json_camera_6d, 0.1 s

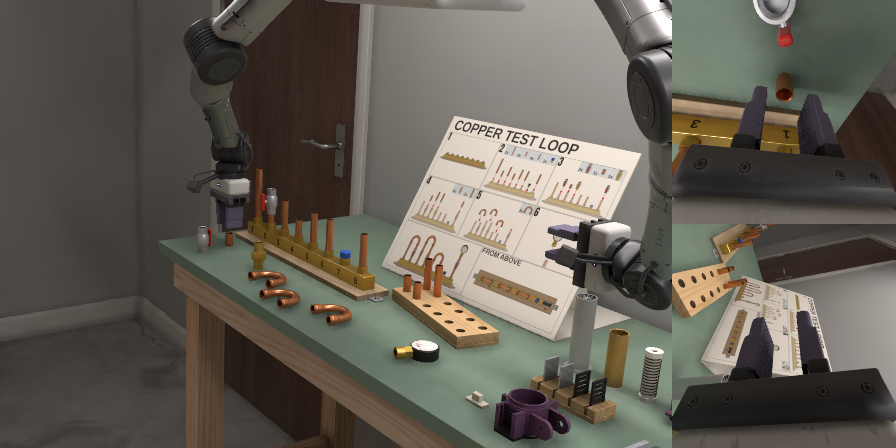R 338 28 1310, -57 -23 79, 4 -97 -26, 27. L -245 -8 2004, -5 97 26, -57 -24 79, 33. Base. Camera 586, 5 -96 -26
{"right": {"position": [0.338, 0.028, 1.310], "rotation": [-0.820, 0.110, -0.561, 0.045, -0.966, -0.255], "gripper": 0.027}, "left": {"position": [-0.245, -0.008, 2.004], "rotation": [-0.823, 0.110, -0.558, -0.567, -0.238, 0.789], "gripper": 0.033}, "base": [0.000, 0.000, 0.000]}

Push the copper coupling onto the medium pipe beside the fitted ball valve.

{"right": {"position": [0.338, 0.028, 1.310], "rotation": [-0.821, 0.110, -0.561, 0.044, -0.966, -0.255], "gripper": 0.026}, "left": {"position": [-0.246, 0.014, 2.011], "rotation": [-0.826, 0.115, -0.551, -0.561, -0.240, 0.792], "gripper": 0.033}, "base": [0.000, 0.000, 0.000]}
